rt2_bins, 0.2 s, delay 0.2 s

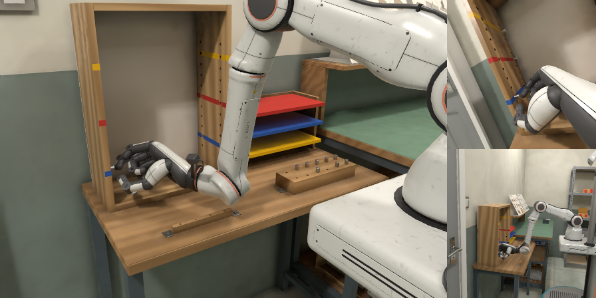R 692 341 92, 36 88 -32, 88 -21 43, 9, tips 24 45 154, 24 89 159, 9 61 105, -14 57 94, -30 55 84. Base. Camera -180 561 480, 80 -49 -35, -52 -85 0

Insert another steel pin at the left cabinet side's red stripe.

0 120 103 128 104 125 127 255 128 122 130 127 133 131 128 128 131 128 128 131 128 128 130 128 128 128
